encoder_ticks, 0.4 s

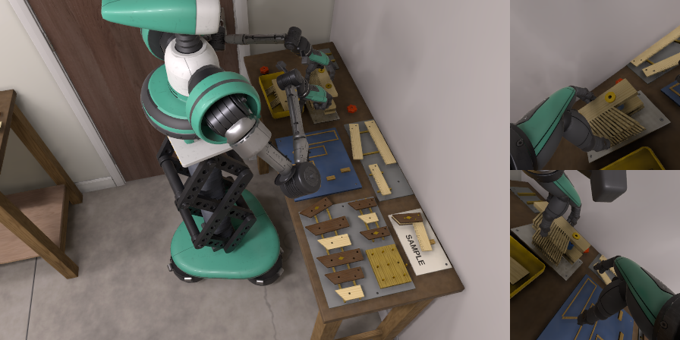R joints 32 36 -52 131 14 -98 64, 392 -79 996, 2 1 -100, 100 -6 2, 95, tips 15 -8 124, 24 101 126, 6 102 125, -10 40 66, -21 39 59. L joints 41 31 -49 104 29 -75 37, 513 66 973, 1 -3 -100, -97 26 -1, 82, tips 15 0 124, 24 -97 125, 6 -98 125, -10 -43 56, -22 -42 51. Torso joints 363. Base. Camera -215 -915 2033, 23 54 -81, 89 -45 -4
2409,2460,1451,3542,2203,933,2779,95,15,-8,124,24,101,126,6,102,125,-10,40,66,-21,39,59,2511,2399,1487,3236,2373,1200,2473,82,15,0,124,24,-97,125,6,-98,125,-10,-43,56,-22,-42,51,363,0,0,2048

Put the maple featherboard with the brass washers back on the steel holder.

2408,2460,1451,3543,2203,933,2779,95,16,-9,124,24,101,126,6,101,125,-10,41,66,-21,39,59,2504,2402,1485,3239,2368,1205,2475,68,16,-33,122,23,-79,127,6,-82,124,-10,-43,55,-21,-41,52,363,0,0,2048
